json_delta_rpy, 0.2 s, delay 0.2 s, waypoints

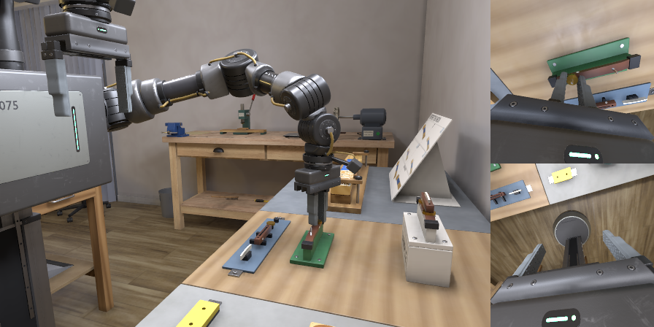R 376 -91 334, 0 0 -100, 0 -100 0, 110. L 641 276 62, 0 0 -100, -47 -88 0, 21. Base. Camera 779 -487 339, -38 91 -19, 92 38 -3

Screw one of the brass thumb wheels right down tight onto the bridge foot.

{"right": {"position": {"x": 0.7, "y": 0.7, "z": -0.1}}, "left": {"position": {"x": 0.4, "y": -0.1, "z": -0.3}, "rotation": {"roll": 0.0, "pitch": 0.0, "yaw": -33.0}, "grip": 0.15}, "base": {"forward": 0.1, "left": 0.0, "turn_left": 0.0}}
